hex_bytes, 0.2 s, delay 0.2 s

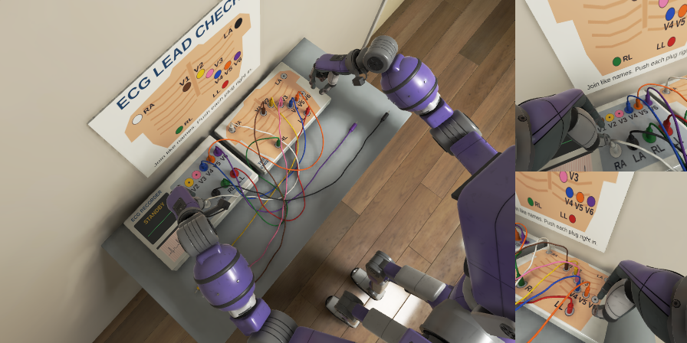R 172 945 545, -18 96 -20, -79 -2 62, 6, tips 15 32 125, 16 61 126, 7 44 70, -10 40 65. L -174 937 208, 16 96 23, 78 2 -62, 6, tips 15 -32 125, 15 -62 126, 6 -44 74, -10 -40 66. Base. Camera 1054, -1 96 29, 100 1 0

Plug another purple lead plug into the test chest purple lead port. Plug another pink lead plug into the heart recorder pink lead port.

80070D79B7DD62D817F1A8008008008008008008017FF81280080080070596C79A825617816EE6800800800800800800800800800800800800800800800
